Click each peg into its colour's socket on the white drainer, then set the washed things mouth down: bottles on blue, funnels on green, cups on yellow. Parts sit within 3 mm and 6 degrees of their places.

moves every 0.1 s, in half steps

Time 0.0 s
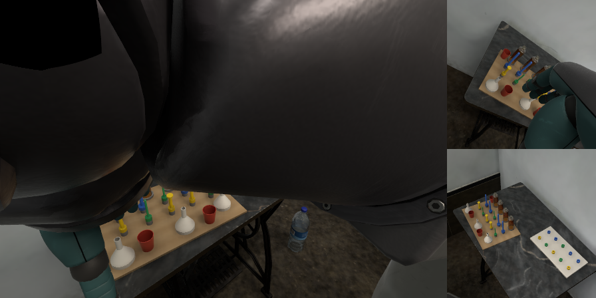C528 R470547286500600500456500590093t515490622i521603619m504605623r487605619l472601598e509505271

R501498503
Rm500499500
Ri498500500m500485501r500493502l500498501
Ri496500500m500461494r500464501l501481507
Ri495500500m501442477r501442485l504457503
Rm502449466r503439464l509440482
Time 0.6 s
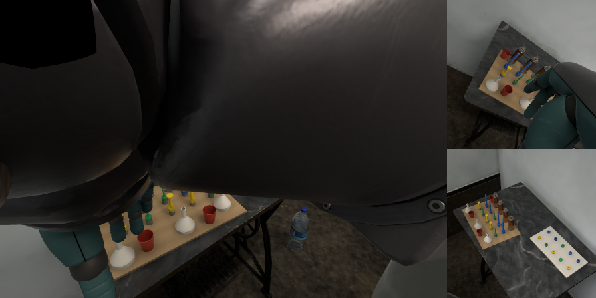C528 R470547286500600500456500590074t515490622i517603619m505555611r487558615l474570605e509505271

Rm502471471r504462462l509452467
Rm501490484r503484472
Rm501497493r501497490l502495487
Rr500499497l502499498
Rr500499498l501499498 B505501500
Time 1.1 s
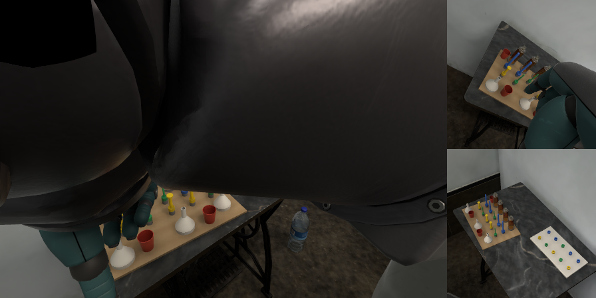C528 R470547286500600500456500590065t515490622i516603619m506536587r491532581l481534574e509505271

B515504500
B525506500
Rl501500498 B525506500
Rr500500499 B515504500
hold
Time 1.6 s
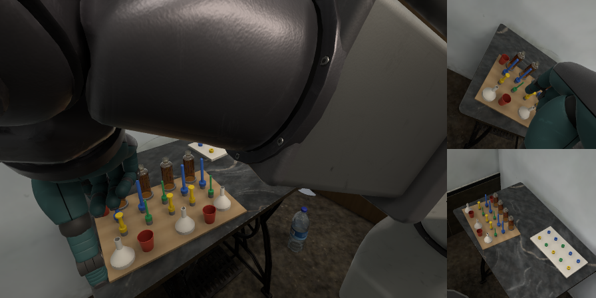C528 R463547294500600500456500590065t515490622i516603619m507536587r491531579l482533571e502505279

Rr500500499
Rr500500499
hold
hold
hold
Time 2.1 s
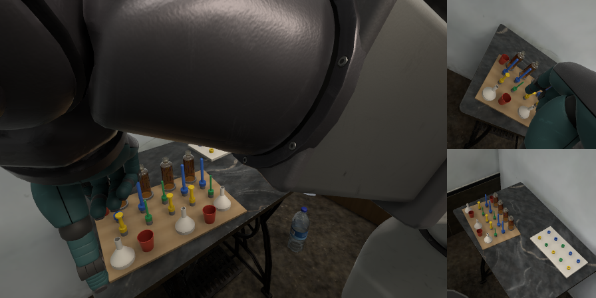C528 R464547293500600500456500590065t515490622i516603619m507536587r491531579l482533570e502505279

hold
R501508532500504500500t500503500i499498501
R502520563498508499500t500507500i499495502
R502528585498510499500t500509500i500492502
R502532595499512502500t500510500i500490503
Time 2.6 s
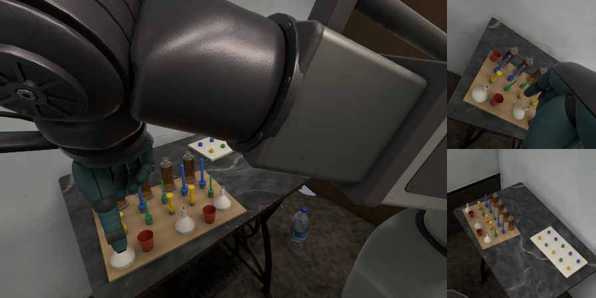C528 R464552307500600499461501592054t515498622i515597621m507536587r491531579l482533570e502508287

R505534599499512502500t500509498i500491499
R505534601500512500500t500511490i500492495
R508534601500512500500t500511487i500492490
R511534600500512500500t501509488i501491486
R516534599500512500500t501509492i501490489
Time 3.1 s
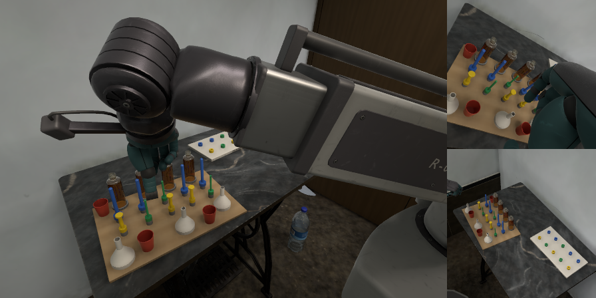C528 R466561334500600497472502596030t516514609i516581609m507536587r491531579l482533570e502516308

R519534599500514500500t501509494i501490493
R522534598500514500500t501510496i501490497
R525534597500512500500t501510498i501491499
R528534595500512500500t501508499i501495500
R533534596500512500500t500502500i500495500
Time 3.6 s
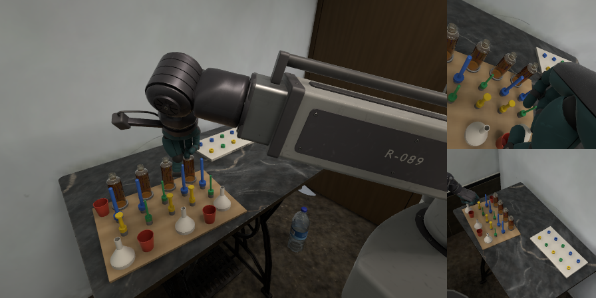C528 R473571359500600496483504598010t517528604i518569605m507536586r491531579l482533570e505524328

R536534595500514500500i500495500
R538534592500514500500t500499500
R542536592501512498500t500502500i500498500
R543534591501512498500t500501500
R544538589500512500500t501505498i501495497m500500499r500500498l501500499
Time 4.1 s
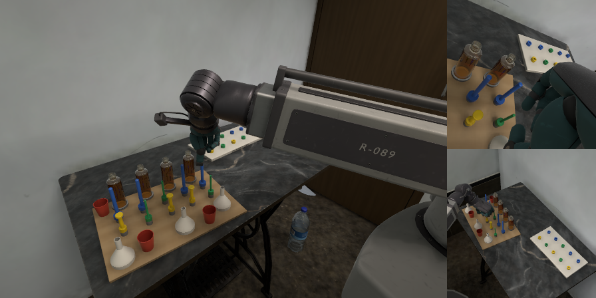C528 R483580383500600495495505600007t517529604i518564605m507536586r491531579l482533570e511531347

R542544582500512500500t500501500i500500499m499500500r500500499l501500500
R530560560500508500500t500501500i500499500
R516576534501504498500t500500501i500502502m500500501l500500501
R506572513i500501501
R502558504
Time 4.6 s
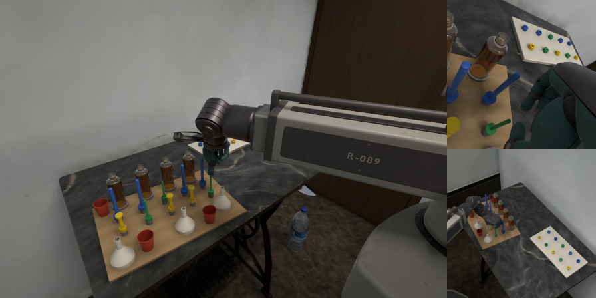C528 R489598394500600495500505600004t518531604i518564605m506536587r491531578l482532570e515544358

R502532501
hold
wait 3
R501500503
R499500504
hold
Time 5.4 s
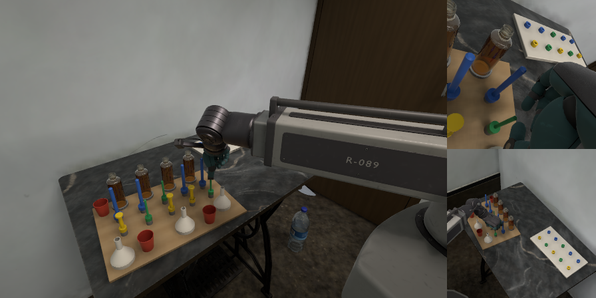C528 R489600394500600495500505600004t518531604i518564605m506536587r491531578l482532570e515548358

hold
hold
R502530504
R503560507
R503566507
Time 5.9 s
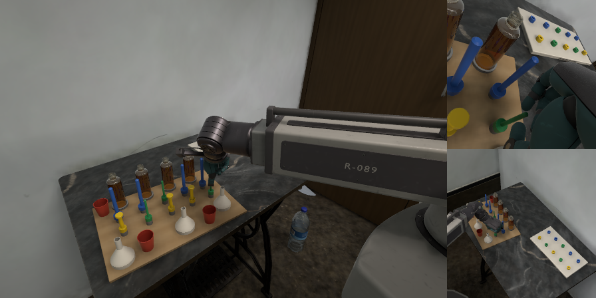C528 R489609395500600495500505600004t518531604i518564605m506536587r491531578l482532570e515553358

R502556504
R501542503
R499530502
R499516502
hold
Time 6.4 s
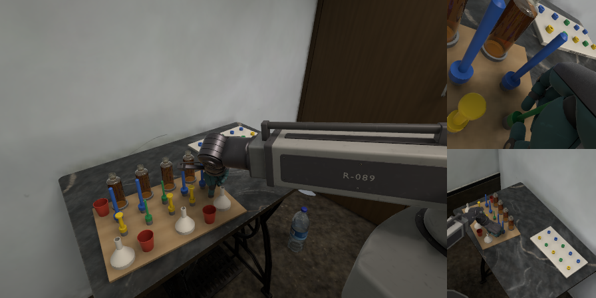C528 R489617395500600495500505600004t518531604i518564605m506536587r491531578l482532570e515561358

hold
Rt500502500i500498500
Rt500505500i501495499
hold
Rt500504500i501495499
Ri500495499
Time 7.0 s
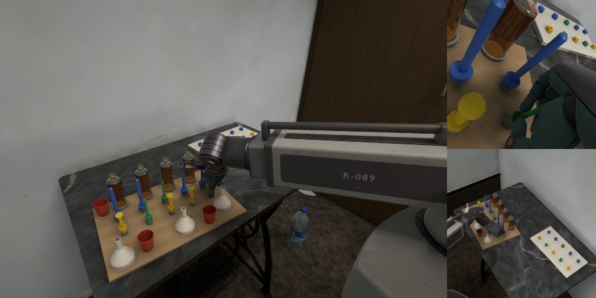C528 R489617395500600495500505600000t518536604i519558604m506536587r491531578l482532570e515561358

Rt500502500i500495499
Rt500502500i501495499
Rt500499499i500499499
Rt500502498i500498498m500499498r500500498l501500499
Rt500503497i500497498m500498496r500499496l501499496
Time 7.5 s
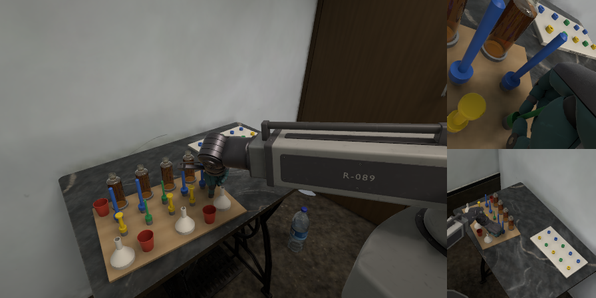C528 R489617395500600495500505600000t517537604i519555603m506536586r491531577l482532569e515561358

Rt501505498i501496498m500498496l502499496
Rm500498496r500499496l502499496
Rm500498496r500499496l501500496
Rm500498496r500499496l501499496
Rm500499496r500499496l501500496
